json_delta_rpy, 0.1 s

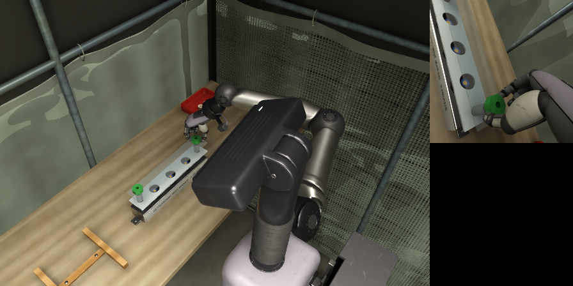R 490 -296 127, -1 -1 -100, 85 52 -2, 14, tips 13 21 104, 12 59 105, 5 37 60, -8 34 54. Base. Camera -101 347 977, 44 -55 -71, -79 -62 -1

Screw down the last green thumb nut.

{"arm": {"position": {"x": 0.4, "y": 0.3, "z": 0.3}, "rotation": {"roll": 0.3, "pitch": 0.1, "yaw": -11.3}, "grip": 0.01, "middle": {"middle_x": 0.0, "middle_y": 0.1, "middle_z": -1.6}}}
